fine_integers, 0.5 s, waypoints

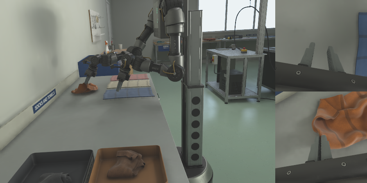R 681 -149 925, 49 -20 -85, -30 -95 4, 3. L 416 165 935, 37 -7 -93, -20 -98 0, 30. Base. Camera 339 1625 1321, -3 -96 -27, -100 5 -5
68103,-14898,92491,28712,-4298,8149,342,41582,16451,93544,30334,-3083,5874,3037,0,0,0

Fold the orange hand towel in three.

68056,-15896,98491,27070,-76,9627,0,41498,16415,93589,30305,-3205,5883,3037,1,0,8
